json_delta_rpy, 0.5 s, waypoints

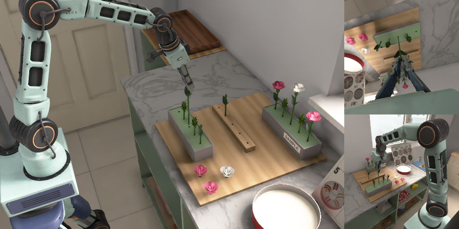R 569 74 280, 33 1 -95, -1 100 1, 8. Base. Camera 157 -936 1042, 25 73 -64, 93 -36 -6

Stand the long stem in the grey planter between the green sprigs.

{"arm": {"position": {"x": -0.2, "y": -0.3, "z": -25.9}, "rotation": {"roll": 0.0, "pitch": -0.1, "yaw": 0.0}, "grip": 0.04}, "base": {"forward": -0.1, "left": 0.0, "turn_left": 0.0}}
